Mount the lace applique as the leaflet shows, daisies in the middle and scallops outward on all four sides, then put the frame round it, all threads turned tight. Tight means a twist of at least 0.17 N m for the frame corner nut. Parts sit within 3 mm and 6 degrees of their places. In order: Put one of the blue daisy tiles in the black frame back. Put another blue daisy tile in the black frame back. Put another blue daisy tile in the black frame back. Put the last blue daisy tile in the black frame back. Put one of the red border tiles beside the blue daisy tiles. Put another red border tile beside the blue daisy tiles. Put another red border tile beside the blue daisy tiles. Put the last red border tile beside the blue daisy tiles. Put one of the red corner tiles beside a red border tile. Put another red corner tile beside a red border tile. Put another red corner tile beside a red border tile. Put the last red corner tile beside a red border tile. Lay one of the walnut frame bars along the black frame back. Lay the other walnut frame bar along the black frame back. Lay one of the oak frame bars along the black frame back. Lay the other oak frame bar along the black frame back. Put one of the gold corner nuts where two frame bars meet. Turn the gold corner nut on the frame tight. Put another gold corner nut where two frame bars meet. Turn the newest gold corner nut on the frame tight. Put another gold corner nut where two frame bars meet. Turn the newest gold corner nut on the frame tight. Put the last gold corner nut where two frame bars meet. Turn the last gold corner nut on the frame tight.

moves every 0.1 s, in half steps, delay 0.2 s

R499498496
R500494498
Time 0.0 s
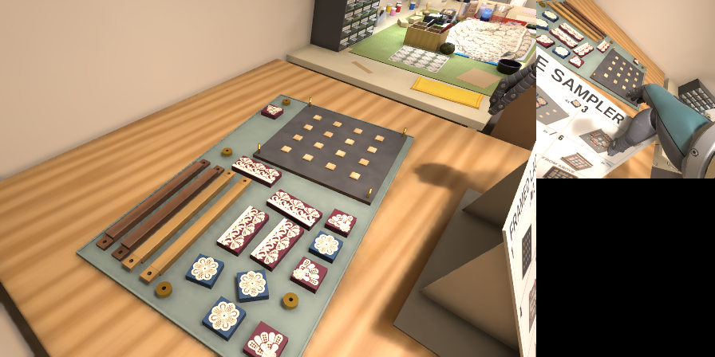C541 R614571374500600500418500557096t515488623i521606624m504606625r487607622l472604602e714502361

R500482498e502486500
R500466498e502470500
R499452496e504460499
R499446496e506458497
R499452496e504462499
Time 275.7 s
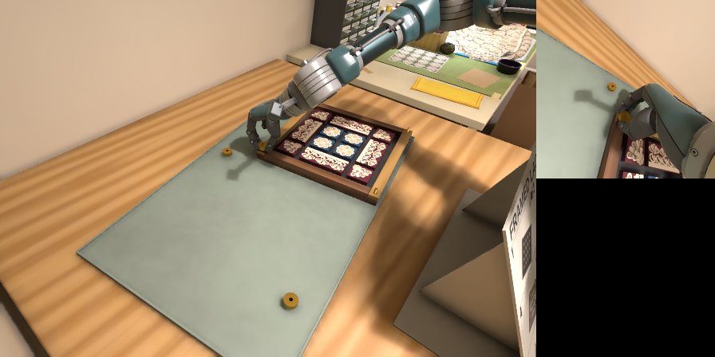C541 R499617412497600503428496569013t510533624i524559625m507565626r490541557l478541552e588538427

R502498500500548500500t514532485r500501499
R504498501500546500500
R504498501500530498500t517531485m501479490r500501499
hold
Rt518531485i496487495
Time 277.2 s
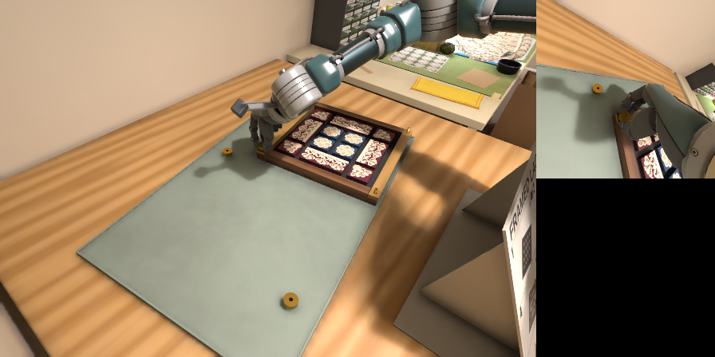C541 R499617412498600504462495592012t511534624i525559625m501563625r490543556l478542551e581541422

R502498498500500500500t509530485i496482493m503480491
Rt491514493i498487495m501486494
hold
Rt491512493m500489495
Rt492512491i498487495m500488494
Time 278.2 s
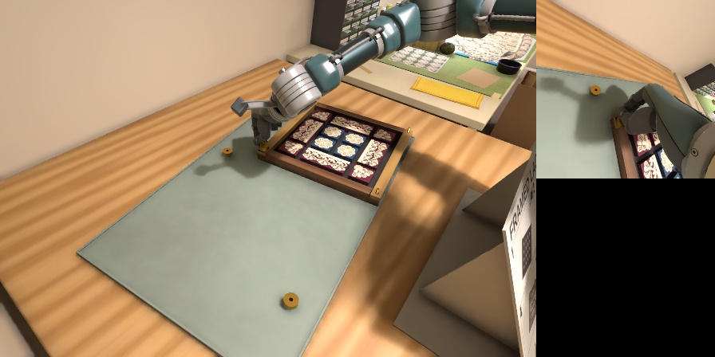C541 R499617414498600505459495591000t528553615i520556625m504556623r490542556l478542551e581541422

R505500491498474500500t490465508i501517502m501514501r500499507l501498506
R505506493498480498500t488466508i502510500m501509501l500499504
R504508497500486498500t488471506i502502499m501503500r500500502
R502504498500490498500t492484504r500500501l500500501
R499484496500494500500t500503501i501498500m500499500r500500501
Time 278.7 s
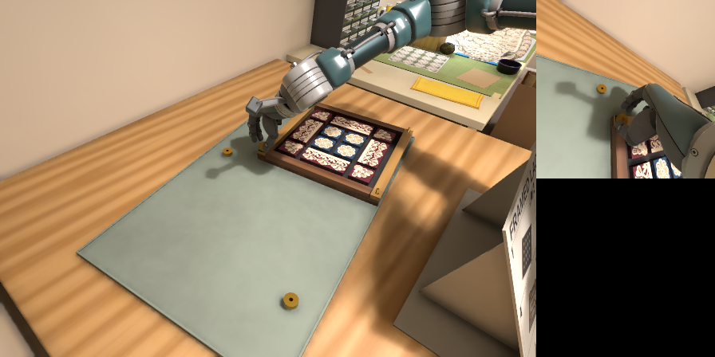C541 R499616413498600504443495582040t515517623i522573627m506571625r490540565l479539559e586540425

R501470494t503509500
R502464488500496500500t503508500i500499499
R505474463500490500500e496484501
R509488434500482500500
R510496408500472500500t500501501i500499500
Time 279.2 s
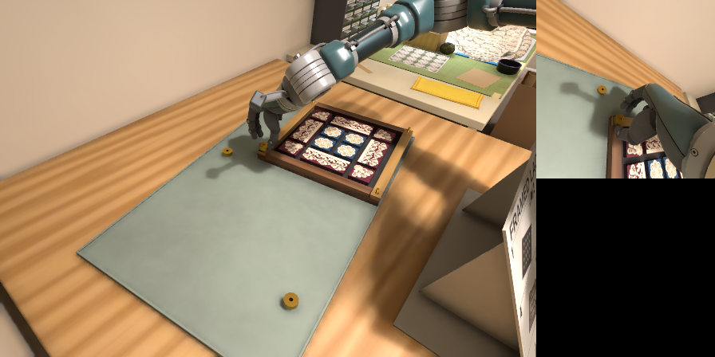C541 R500611410497600504438496579034t515522624i523571626m506570625r490540566l479539559e587537426

R514500391500464500500
R517500383500456500500t500501500e485504490
R516500381500452500500e480498488
R514500381500448500500e478500487
R514500381500444500500e476500485
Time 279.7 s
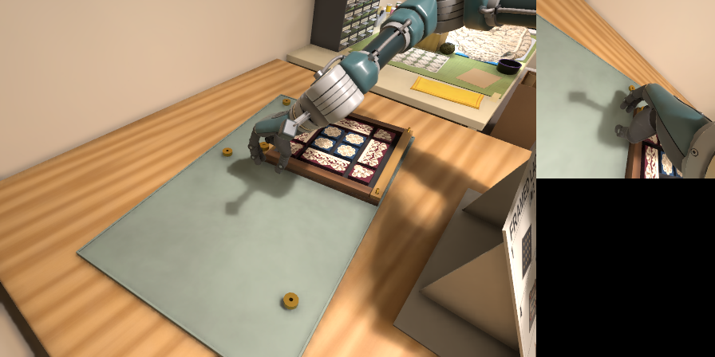C541 R503610381496600503415495553032t515523624i523570626m506570625r490540566l479539559e583537424

R516500381500444500500e474500483
R516498381500444500500e469502478
R516500381500444498500e464498474
R514500381498446498500e459500467
R515500383498452500500e457500463
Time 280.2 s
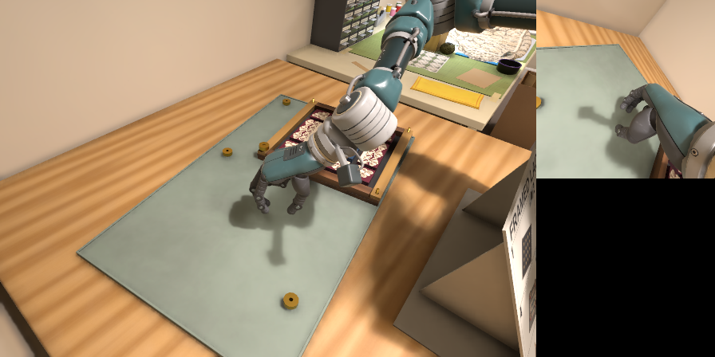C541 R508610350496600501400496503032t515523624i523570626m506570625r490540566l479539559e574537418

R514500389500456500500
R513502399500464500500
R511508416500472500500
R510518440498480500500
R505524463498488500500e485514478
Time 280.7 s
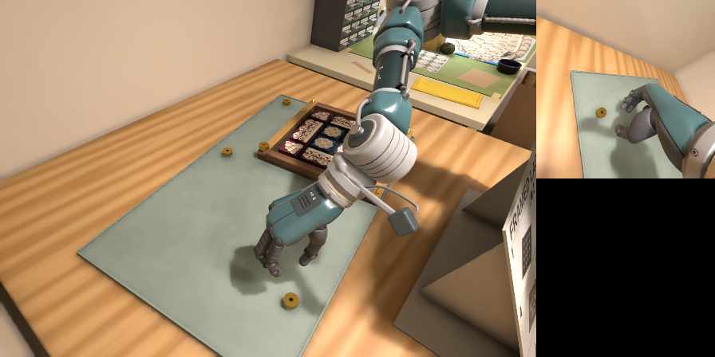C541 R511611322496600500406496466032t515523624i523570626m506570625r490540566l479539559e562539406

R504520481500494500500
R503510490
R501504496
hold
hold
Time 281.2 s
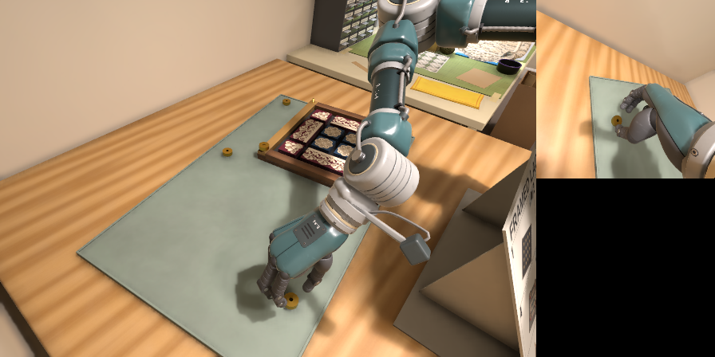C541 R512615317496600499408496460032t515523624i523570626m506570625r490540566l479539559e560541403

hold
hold
hold
R500500500
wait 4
R502500498
hold
hold
R502514500
R504528501500498500500
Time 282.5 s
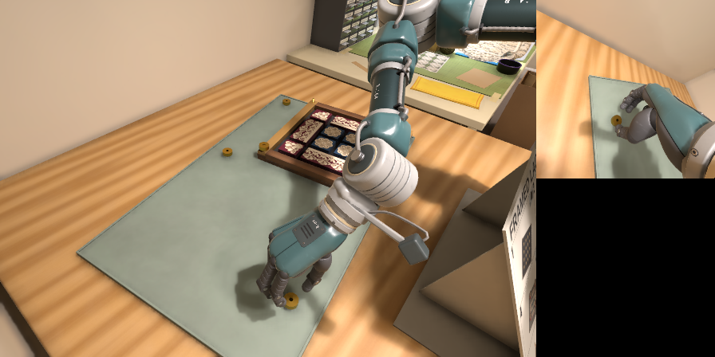C541 R512615317496600499408496461032t515523624i523570626m506570625r490540566l479539559e560541403

R504532501
R502526498
R499518496
R500512498
R502506498
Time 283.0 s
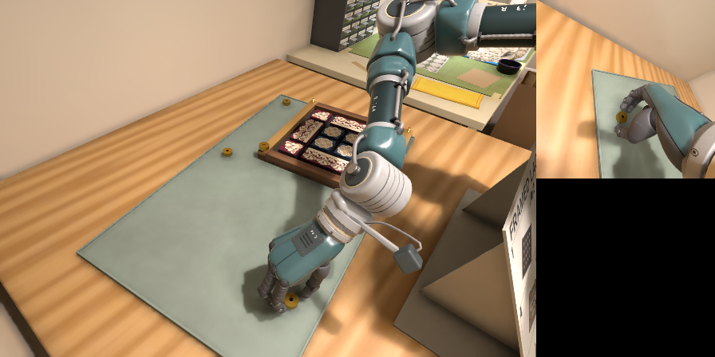C541 R512622318496600499409496460032t515523624i523570626m506570625r490540566l479539559e561546403

R502502498
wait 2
Rt500504500i500494500m500495500
hold
Ri500494500m500495500
Rt500505500i500494500m500495500
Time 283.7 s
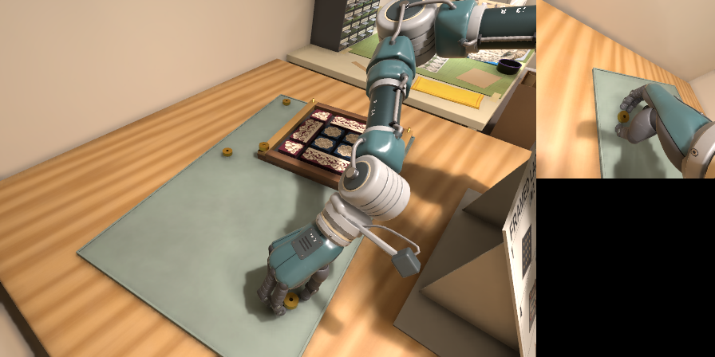C541 R512623318496600499408496460030t515524624i523569626m506569625r490540566l479539559e561546402

Rt500505500i500494500m500495500
Rt500506500i500493500m500495500
Rt500508500i500493500m500495500
Rt501505499i500497499m500499499
Rt501510497i499497498m500498498r500500499l500500499
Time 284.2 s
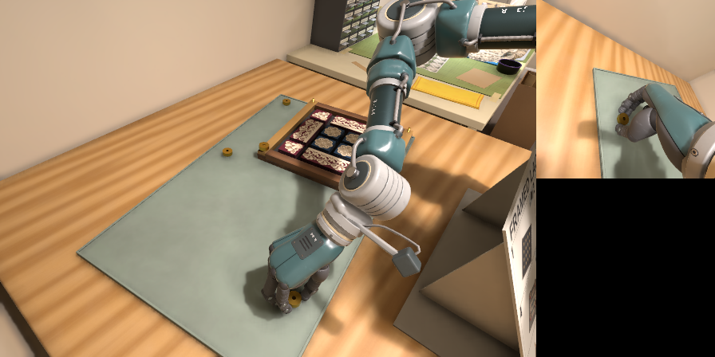C541 R512623318497600499408496460020t514525625i524559626m506561626r490540566l479539559e561546402

Rt501514496i499496498m500496498r500500497l500500497
Rt502516496i499494498m500495498l501500497
Rr500500497
Ri499493498r500500497l501501498
Rl501501498
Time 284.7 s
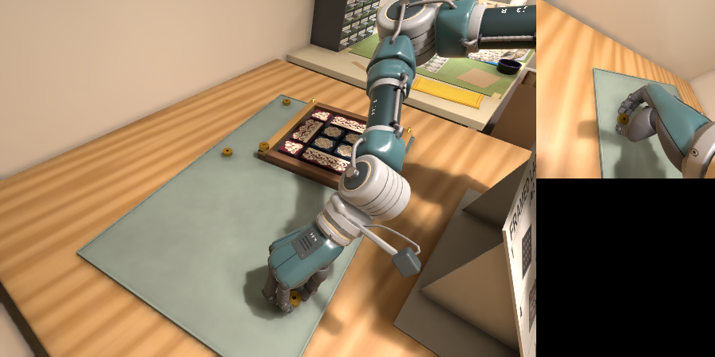C541 R512623318497600499408496460017t515527625i524558626m506560625r490540563l479539557e561546402

Rr500500497l500500498
Rl500500498
R500490498r500501497l500500498
R500468498e499476508
R503446510m499494498l500501498e502458516
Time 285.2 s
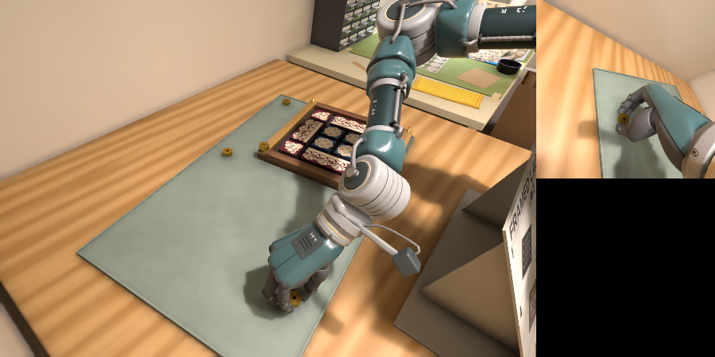C541 R512622318497600499408496460016t515527625i524557626m506560625r490540559l479540553e561546403

R506432529r499501499e515442534
R510438561
R517460595
R521484616500498500500r500501499l500501499e583462578
R520494622e590462573
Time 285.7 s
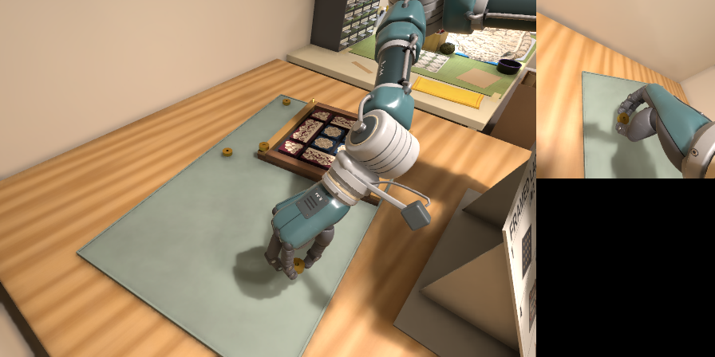C541 R514608331496600499409496460016t515528625i524557626m506560625r490541557l478541551e569534414

R520498622e591466561
R520500622e592468554
R520500622
R520498622500498500500
R520496622e589484529
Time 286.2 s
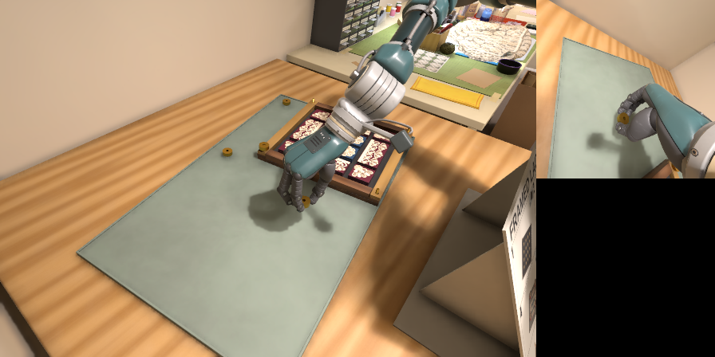C541 R519608364496600499409496459016t515528625i524557626m506560625r490542556l478542550e594525430

R520498622e588504523
R521500624e583508517
R520498622t500513497r500501500
R520498620502498500500
R522498620
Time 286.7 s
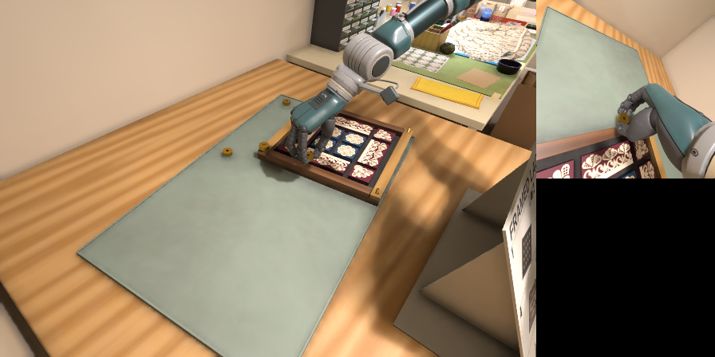C541 R524608398496600498409495459016t515528625i524557626m506560625r490542556l478542550e616524436

R522498622
R522498622500498500500
R520498622e512512500
R520498620e498506500
R520496618502498500500i498493497m501494497
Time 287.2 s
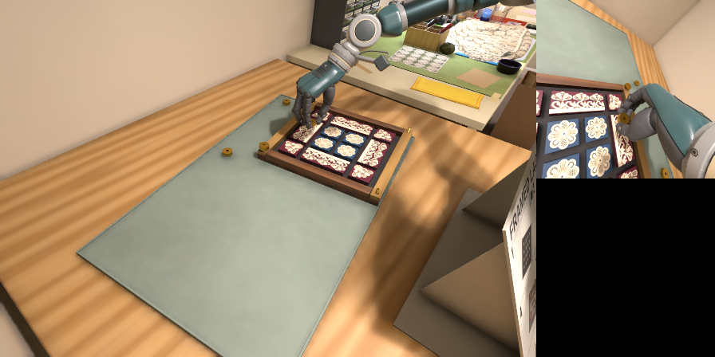C541 R529608432496600498409496458016t515528625i524557626m506560625r490543556l478542550e626528437

R522498618
R519498612
R517498599
R515500579502498500500
R512504559
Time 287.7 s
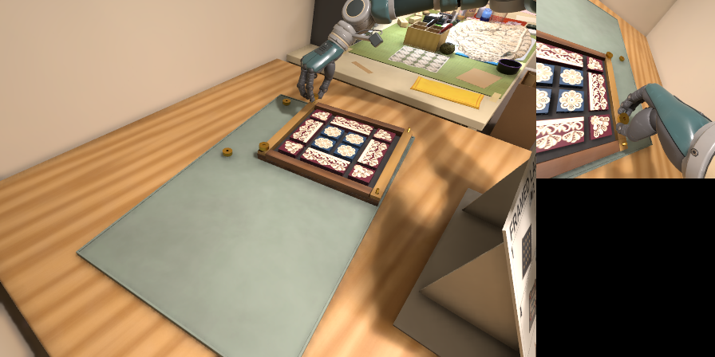C541 R534608463496600498410496457016t514527625i524557625m507560625r490543556l478542550e621532436

R507508537
R504506518
R505502505
hold
hold
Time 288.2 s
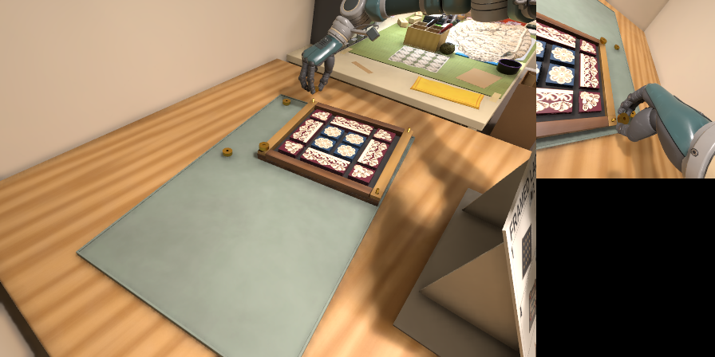C541 R535609473496600498410496456016t514527625i524557625m507560625r490543556l478542550e614535435

R499496496
hold
hold
hold
R503496494
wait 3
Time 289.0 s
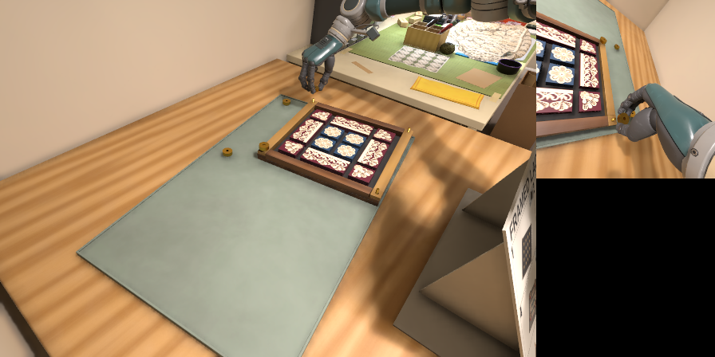C541 R536609473496600499410496456016t514527625i524557625m507560625r490543556l478542550e615535436

Rt502514497
hold
hold
Re494516499
hold
Re501524496
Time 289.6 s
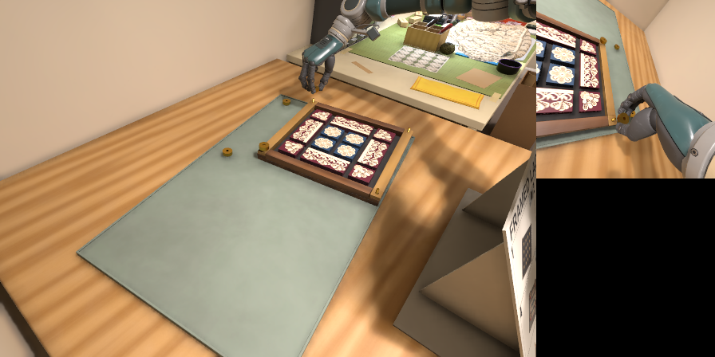C541 R535609473497600499410496456016t515527625i524557625m507560625r490543556l478542550e615535436

hold
Re499524496
hold
R501500496498500500500e495526493
hold
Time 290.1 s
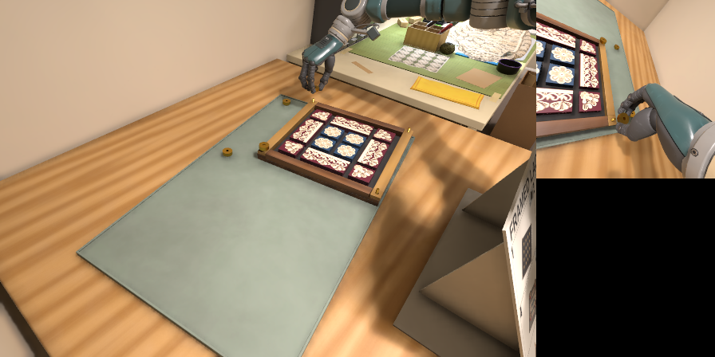C541 R535609473496600499410496456016t515527625i524557625m507560625r490543556l478542550e616539435

R503500496500500500500
R502496498
hold
hold
hold
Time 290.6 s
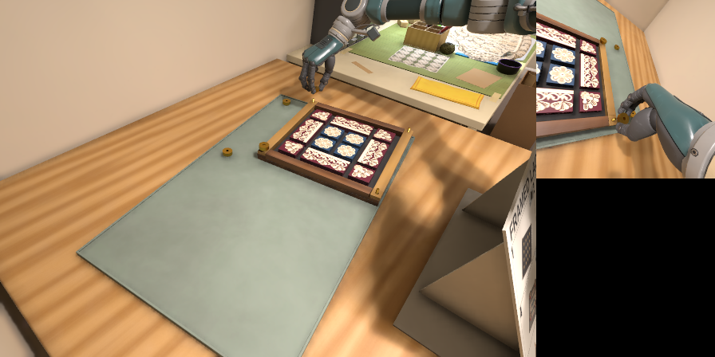C541 R535609473496600498410496456016t515527625i524557625m507560625r490543556l478542550e616542435

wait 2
R501498494t502518494i498491497m499492497
R501502492502500498500t502520494
R501506490503500496500
R499508490i497489496m500491496
R499506490502500498500
R501508490502500498500
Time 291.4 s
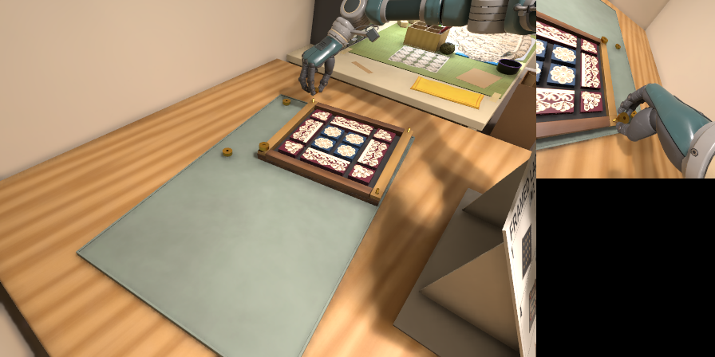C541 R535610472498600500410498456015t515529625i525557626m506561625r490543556l478542550e617542435

R501508494
R502508498
R502506498
R501506496
R501508496
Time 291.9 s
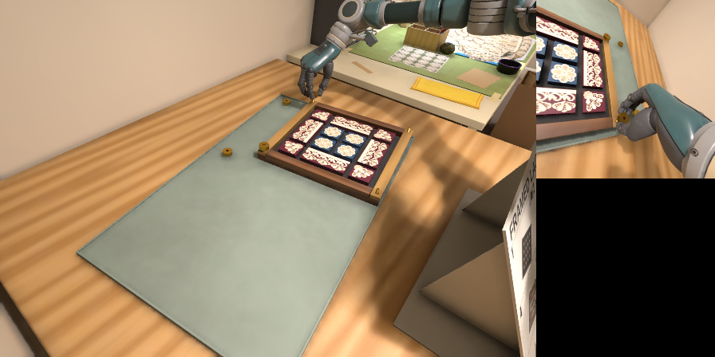C541 R535613471499600500410499456015t515529625i524557626m506561625r490543556l478542550e616543434

R501508496
R501508496
R501506496
R501504496
R501502496
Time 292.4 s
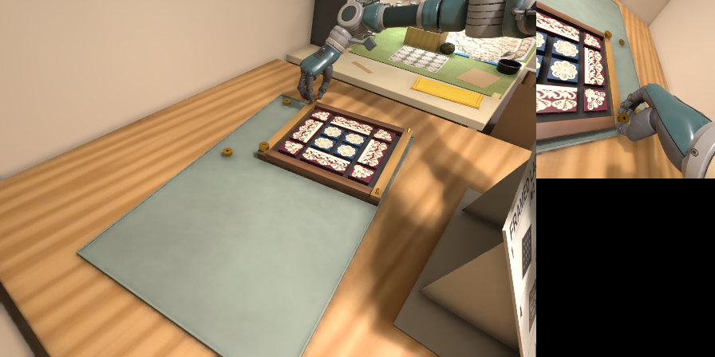C541 R535616472499600500410499456015t515528625i524557626m506561625r490543556l478542550e615545434

hold
R501498496
hold
hold
hold
hold
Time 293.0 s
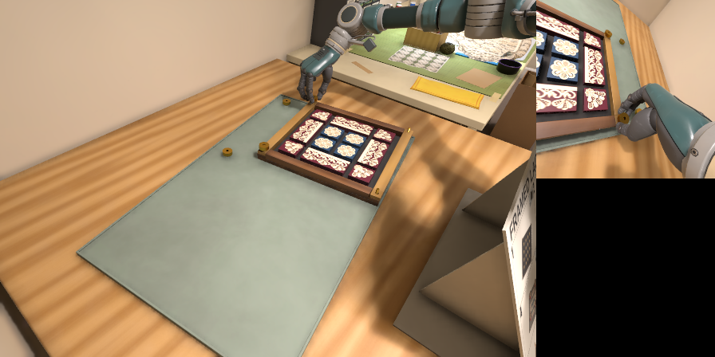C541 R535616472499600500410499456015t515528625i524557626m506560625r490543556l478542550e615545434

hold
R504498499500542502500t501518494i498491496m500492497
R506498503499584504500
R510498503499584506500t501518495i498492497e570466509
R506500501501564504500t502515496m500492497
R504500501500552500500
R506500499500550500500i497490496m499490496
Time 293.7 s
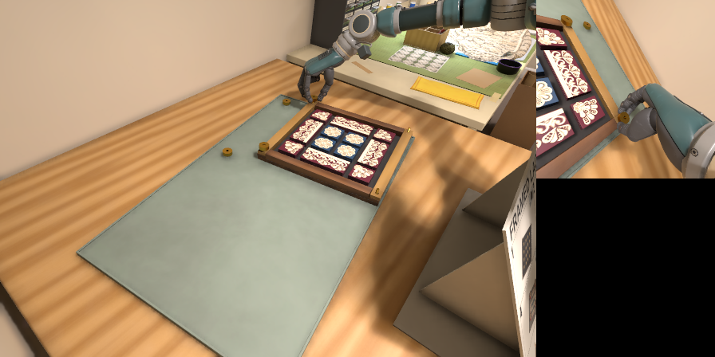C541 R535616472497600501400496508015t514529624i525558626m507562626r490543556l478542550e629538436

R506500499500550500500
R506500499502550500500
R506500499502550500500
R506500497500550500500
R506500497500550498500
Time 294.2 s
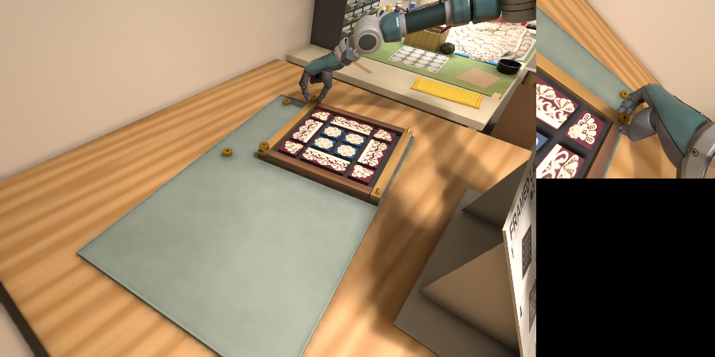C541 R535616472496600502412496546015t514530624i524558626m506562626r490543556l478542550e631535436

R506500497500562498500
R506500497502582498500t503513496m500491496
R506502497502596498500
R505502495502606498500
R505500495500612498500t501512497m500489496
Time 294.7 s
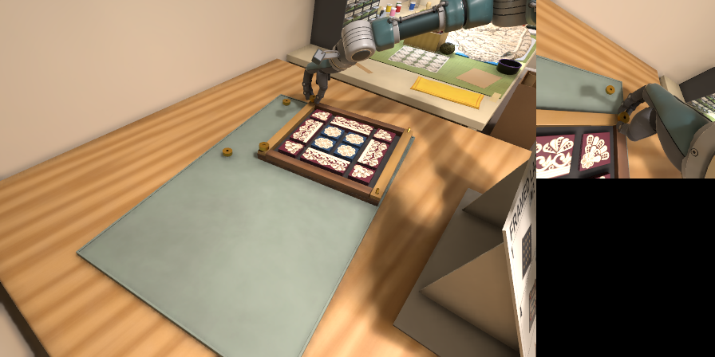C541 R535616472498600504453496588015t515530624i524559626m506562626r490543556l478542550e627538436

R503500496500614498500
R503500494500612498500
R503500492500610498500t499513496m500491496e382524459
R503502492500596498500
R503500490500556498500
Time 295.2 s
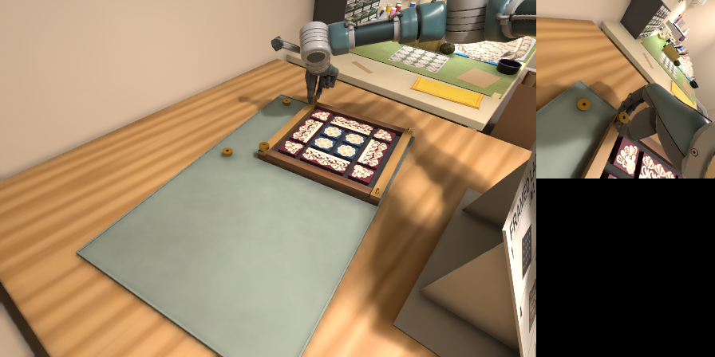C541 R535616473502600504558496581016t517529624i524559626m507561625r490543556l478542550e598547429

R503500490m499492497
hold
hold
R503496490498490498500t499509498i498493498m500494498
R503492490498476498500t500502500i500498500m500499500
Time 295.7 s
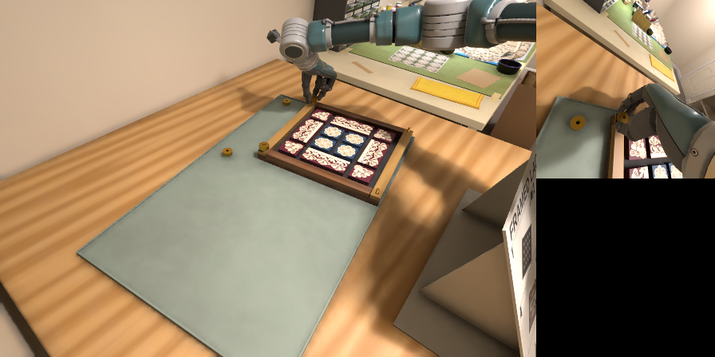C541 R535616473503600504576495564016t516529624i524559626m506561625r490543556l478542550e590548426

R503484494500442500500t500499500i500500499m500501500
R503476496500410500500t500498500i499500499m500501499
R504480497500394500500t500497500i499500499m500501499
R504492497498392500500t500497500i500502500m500503500e600470527
R502500500498392500500t499494500i500510500m500507500r500500503l500499501e595468520
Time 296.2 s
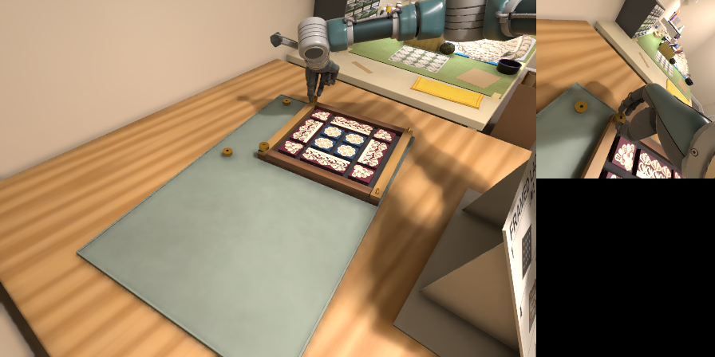C541 R535612472502600505526495596019t517528624i524561625m506563625r490543556l478542550e608544433

R502500500500394500500t499496500r500499504l501498505
R504498499500400500500t499498500r500498507l500498504
R504498499498406500500l501499506
R502496502498418502500r500500503e536478501
R502496502500436502500r500500502l500500504
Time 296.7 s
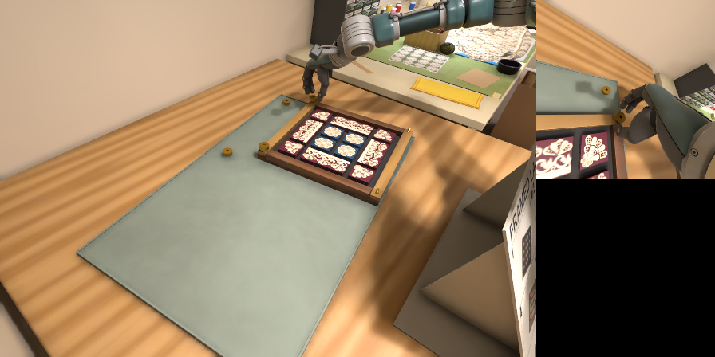C541 R536613472499600504444497583032t516523624i524571626m506570625r490541562l478540555e627538436

R502496502500446502500l500500502
R502498500498450502500r500499501
R502498502500450502500r500499501
R502498502502450500500
R500498498500448500500
